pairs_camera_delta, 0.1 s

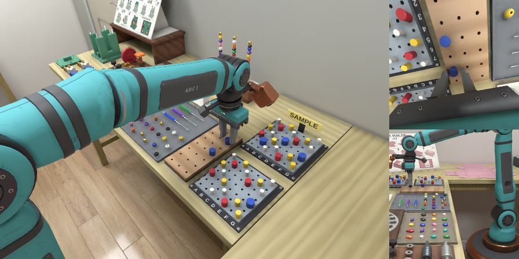R 106 22 796, 6 76 65, -66 -46 60, 30. Camera 565, -6 -76 -65

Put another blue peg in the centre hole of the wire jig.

position x=+1 y=+7 z=+6 rotation rx=+0.1 ry=+0.0 rz=+0.0
